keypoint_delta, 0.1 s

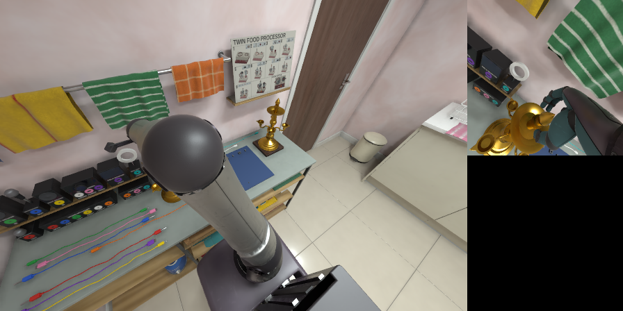R -353 496 473, 0 100 7, -55 -6 83, 45, tips 15 16 124, 25 75 125, 6 76 125, -10 41 61, -22 40 56. Base. Camera 1654, 0 74 68, 100 0 0

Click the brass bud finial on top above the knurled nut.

R493496496498499503503500495t500502501i500500501m500500500r500500501l500500502 B500500500
